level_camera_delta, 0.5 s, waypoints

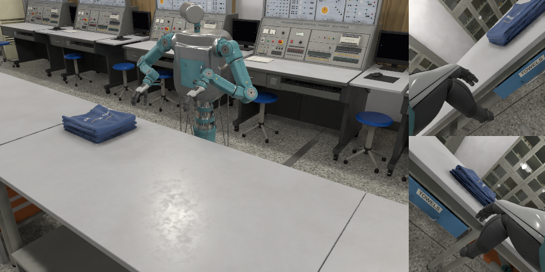R -428 771 2160, -16 96 -22, -56 -27 -78, 80, tips 15 -1 124, 21 94 125, 5 95 125. L -83 711 1898, -12 98 -17, 57 21 79, 80, tips 15 1 124, 21 -94 125, 4 -94 125. Base. Camera 1598, 0 42 91, 100 0 0

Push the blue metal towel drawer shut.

R502473498503500497499t500500500i500500500m500501500 L500500500500500500501t500500500i500500500m500500500
